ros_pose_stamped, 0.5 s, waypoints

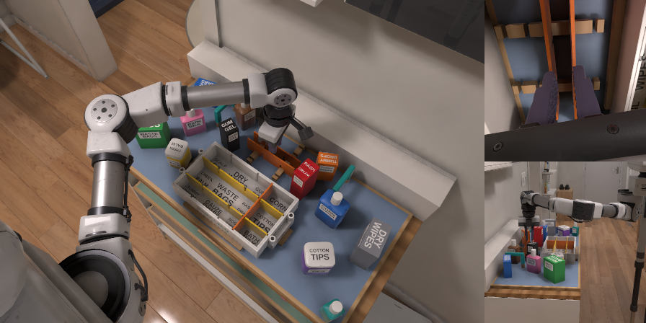R 767 29 99, 0 0 -100, -99 -17 0, 19. Base. Camera 319 -255 908, 38 34 -86, 64 -77 -3
pose: {position: {x: 0.7665, y: 0.0295, z: 0.0991}, orientation: {x: 0.765, y: -0.644, z: 0.001, w: 0.002}}
gripper: {position: 0.0187}
base: {forward: 0.0000, left: 0.0000, turn_left: 0.000}

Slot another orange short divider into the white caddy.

pose: {position: {x: 0.7843, y: 0.0360, z: 0.0949}, orientation: {x: 0.710, y: -0.705, z: 0.004, w: -0.002}}
base: {forward: 0.0000, left: -0.0001, turn_left: 0.000}
